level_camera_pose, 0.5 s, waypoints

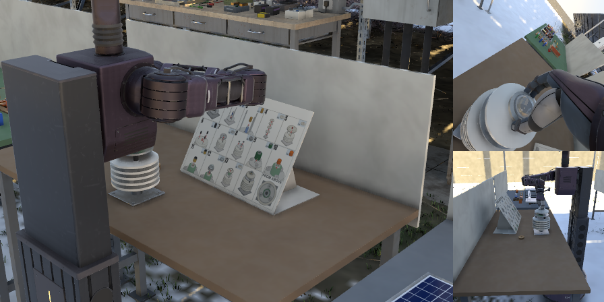R -276 588 1680, -1 100 4, -72 -4 70, 49, tips 12 5 105, 20 67 105, 5 67 105, -8 35 47, -18 35 43. Base. Camera 791, 0 36 93, 100 1 0
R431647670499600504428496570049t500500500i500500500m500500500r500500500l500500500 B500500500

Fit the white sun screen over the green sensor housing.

R431647670499600504428496570069t501491500i500512500m500512500r500499503l500499503
